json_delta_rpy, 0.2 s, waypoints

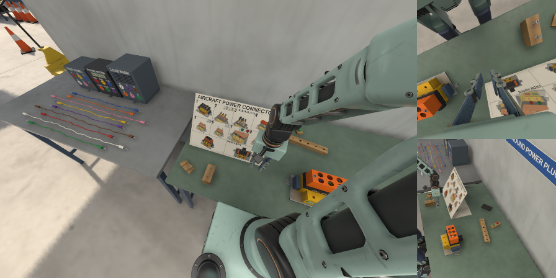R 299 51 157, -1 -2 -100, 12 99 -2, 24. Base. Camera -11 159 699, 55 20 -81, 33 -94 0

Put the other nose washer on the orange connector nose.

{"arm": {"position": {"x": -14.3, "y": 105.5, "z": -14.9}, "rotation": {"roll": 0.6, "pitch": 0.2, "yaw": -0.3}}, "base": {"forward": -0.1, "left": -0.3, "turn_left": 0.0}}
